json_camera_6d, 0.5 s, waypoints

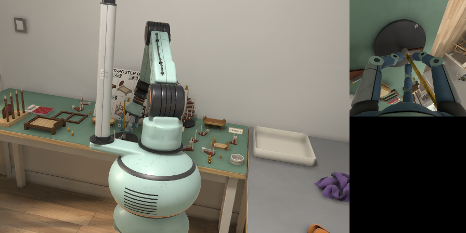R -252 69 1687, -41 91 4, -61 -24 -75, 24, tips 0 -20 146, 16 11 147, -17 11 147. Base. Camera 795, 8 -92 -39
{"arm": {"position": [-0.252, 0.069, 1.687], "rotation": [0.675, 0.330, -0.660, -0.614, -0.244, -0.750], "gripper": 0.024, "thumb": [0.000, -0.020, 0.146], "index": [0.016, 0.011, 0.147], "middle": [-0.017, 0.011, 0.147]}, "base": [0.000, 0.000, 0.000]}

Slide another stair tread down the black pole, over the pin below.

{"arm": {"position": [-0.180, 0.027, 1.690], "rotation": [0.547, 0.352, -0.760, -0.766, -0.158, -0.624], "gripper": 0.030, "thumb": [0.000, -0.023, 0.147], "index": [0.020, 0.012, 0.147], "middle": [-0.020, 0.012, 0.147]}, "base": [0.000, 0.000, 0.000]}
